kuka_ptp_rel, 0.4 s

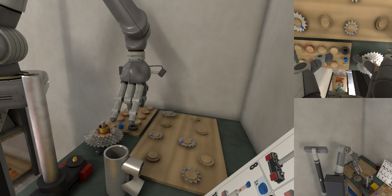R joints 17 18 -8 124 -4 42 95, 474 -172 100, 4 0 -100, -70 -71 -3, 58, tips 0 -41 165, 30 124 157, 0 40 167, -30 123 159. Torso joints 722. Camera 259 -678 320, 42 85 -31, 90 -44 4

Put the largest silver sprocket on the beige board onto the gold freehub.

PTP_REL {A1 -0.12, A2 4.12, A3 4.00, A4 -5.16, A5 -1.45, A6 -0.46, A7 -10.04}
